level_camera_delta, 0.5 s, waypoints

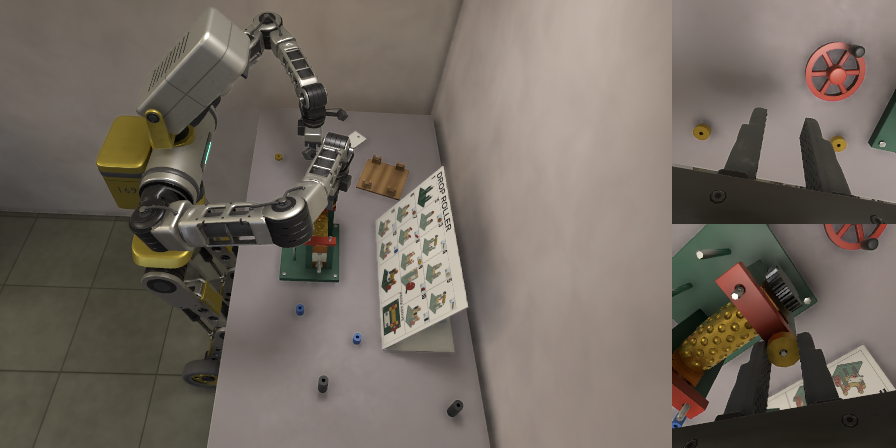R 47 994 811, 0 100 0, 39 0 92, 24. L -11 1014 1021, 0 100 0, 0 0 -100, 29. Base. Camera 1166, 5 80 59, 100 -6 0

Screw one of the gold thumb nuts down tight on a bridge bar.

R499501500500542500476 L500500500500501500500 B500500500
